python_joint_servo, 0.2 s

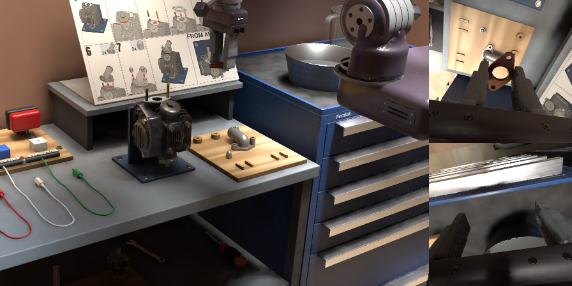R joints -7 0 35 122 0 23 7, 314 -155 222, 0 0 -100, 0 100 0, 94. L joints 9 10 43 85 0 42 -94, 439 244 231, 0 -1 -100, 100 9 0, 34. Torso joints 839. Base. Camera -792 1210 703, 72 -56 -40, -59 -80 6
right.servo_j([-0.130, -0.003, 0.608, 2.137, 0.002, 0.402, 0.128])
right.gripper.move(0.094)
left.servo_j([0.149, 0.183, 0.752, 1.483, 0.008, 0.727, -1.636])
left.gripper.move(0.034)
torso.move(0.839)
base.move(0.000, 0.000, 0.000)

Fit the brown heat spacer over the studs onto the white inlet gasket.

right.servo_j([-0.131, -0.004, 0.608, 2.137, 0.000, 0.402, 0.131])
left.servo_j([0.287, 0.200, 0.699, 1.441, -0.004, 0.810, -1.748])
left.gripper.move(0.030)
